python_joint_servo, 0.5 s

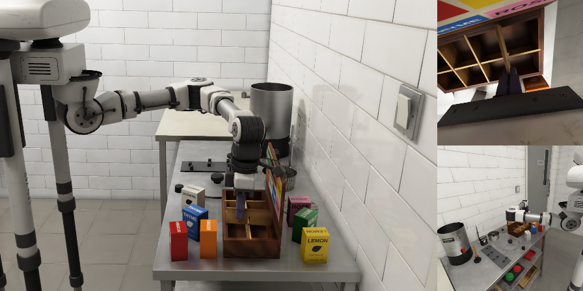R joints -32 93 91 107 84 89 105, 675 -181 83, -6 0 -100, -2 -100 0, 3. Torso joints 592. Base. Camera 591 -1136 607, 3 94 -34, 100 -2 2
arm.servo_j([-0.555, 1.631, 1.580, 1.875, 1.462, 1.555, 1.841])
arm.gripper.move(0.003)
torso.move(0.592)
base.move(0.000, 0.000, 0.000)

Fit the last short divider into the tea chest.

arm.servo_j([-0.548, 1.631, 1.590, 1.884, 1.486, 1.540, 1.798])
arm.gripper.move(0.000)
